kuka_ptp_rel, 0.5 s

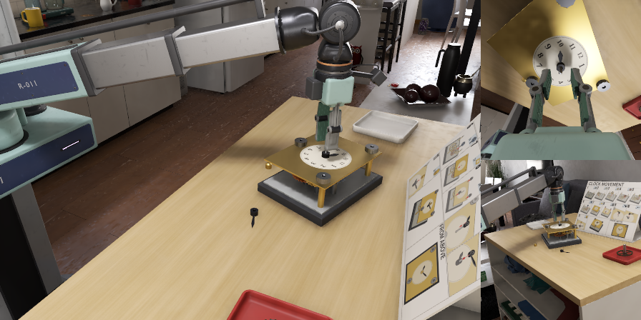R joints -20 102 168 168 0 -102 -24, 783 266 124, 0 0 -100, 70 -71 0, 32. Torso joints 558. Base. Camera 996 -444 489, -44 75 -50, 87 50 -1

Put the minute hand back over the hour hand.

PTP_REL {A1 4.52, A2 0.50, A3 -32.9, A4 -32.8, A5 0.02, A6 -0.44, A7 -32.19}
